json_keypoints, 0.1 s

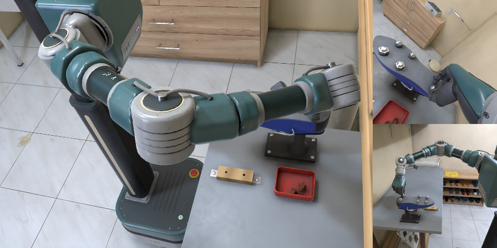R 584 -62 205, 1 0 -100, -12 99 -1, 13, tips 15 27 125, 15 67 126, 6 44 65, -10 42 57, -22 41 52. Base. Camera 546 -635 896, -29 55 -78, 95 28 -16
{"arm": {"points": [583.1, -61.3, 325.2, 586.0, -78.4, 205.3, 581.9, -45.3, 205.1], "thumb": [14.6, 27.3, 124.6], "index": [15.4, 66.9, 126.2], "middle": [6.2, 44.4, 64.5], "ring": [-10.1, 41.9, 57.2], "little": [-21.5, 40.7, 52.1]}, "base": [0.0, 0.0, 0.000]}

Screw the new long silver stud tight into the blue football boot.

{"arm": {"points": [583.6, -59.5, 324.1, 594.5, -74.6, 204.3, 573.5, -46.4, 204.0], "thumb": [15.1, 25.4, 124.5], "index": [15.3, 68.5, 126.0], "middle": [6.2, 44.0, 70.9], "ring": [-10.2, 40.6, 62.1], "little": [-21.0, 39.7, 57.1]}, "base": [0.2, 0.0, 0.000]}
